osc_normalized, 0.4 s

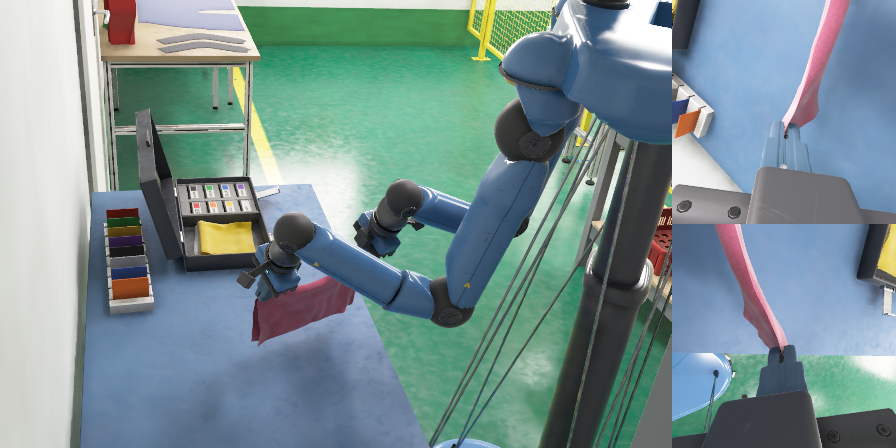R 404 78 170, 43 -16 -89, 78 -42 45, 2. L 517 294 170, 38 -26 -89, -78 42 -46, 2. Base. Camera -97 1463 1102, 32 -80 -50, -91 -42 8

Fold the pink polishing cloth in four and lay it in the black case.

[-0.011, -0.036, -0.076, -0.001, 0.028, -0.013, 0.92, 0.008, -0.043, -0.077, -0.001, 0.028, -0.013, 0.92, 0.000, 0.000, 0.001]
